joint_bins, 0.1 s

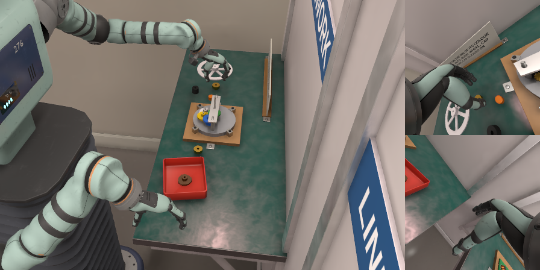R joints 17 14 -22 125 49 -118 58, 408 -114 163, 0 0 -100, 96 26 0, 81, tips 13 -10 103, 18 89 104, 3 90 105. L joints -4 47 10 96 51 -73 50, 399 539 78, 0 -1 -100, -87 -49 0, 43, tips 12 -12 105, 20 -67 105, 6 -67 106. Torso joints 334. Base. Camera 614 -592 928, -16 70 -70, 97 23 1

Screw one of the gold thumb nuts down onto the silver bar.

128 128 128 128 128 128 128 255 128 128 128 128 128 128 128 128 128 129 127 129 119 124 134 127 137 128 128 128 128 128 128 128 128 128 128 128 128 128
